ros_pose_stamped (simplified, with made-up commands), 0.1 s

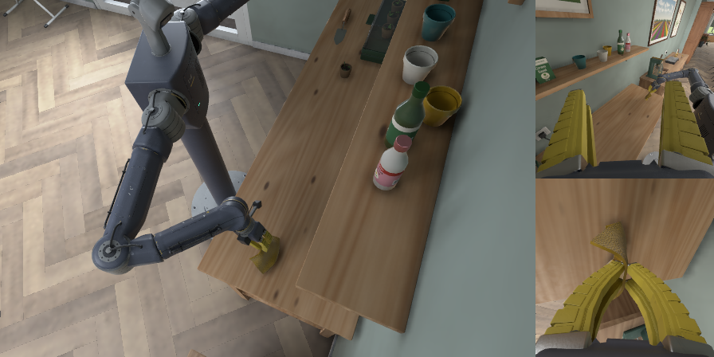R 370 -563 123, 33 -13 -93, 87 -33 36, 2. L 467 278 746, 29 -95 -14, -94 -30 12, 110. Camera 495 -898 1260, -10 47 -88, 100 5 -9
right_pose: {position: {x: 0.3695, y: -0.5628, z: 0.1230}, orientation: {x: 0.811, y: 0.557, z: 0.102, w: 0.150}}
right_gripper: {position: 0.0017}
left_pose: {position: {x: 0.4672, y: 0.2778, z: 0.7457}, orientation: {x: 0.633, y: -0.412, z: 0.501, w: 0.423}}
left_gripper: {position: 0.1101}

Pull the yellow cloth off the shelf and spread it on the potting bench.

right_pose: {position: {x: 0.3985, y: -0.5731, z: 0.0920}, orientation: {x: 0.812, y: 0.558, z: 0.096, w: 0.142}}
right_gripper: {position: 0.0002}
left_pose: {position: {x: 0.4674, y: 0.2778, z: 0.7457}, orientation: {x: 0.633, y: -0.412, z: 0.501, w: 0.423}}
